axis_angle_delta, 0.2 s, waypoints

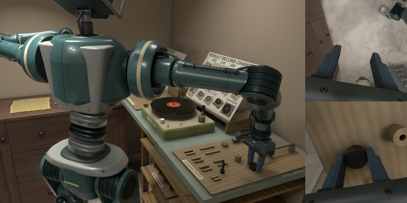R 241 -566 26, 0 0 -100, 70 71 0, 35. L 309 330 252, 0 0 -100, -92 -39 0, 50. Base. Camera -667 -520 583, 87 36 -35, 39 -92 1

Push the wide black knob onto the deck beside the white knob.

right position: 1.0 3.5 4.7; rotation: -1.00 -0.04 0.01 0.3; gripper: 0.0
left position: 0.0 0.0 0.0
base: 0.0 0.0 0.0
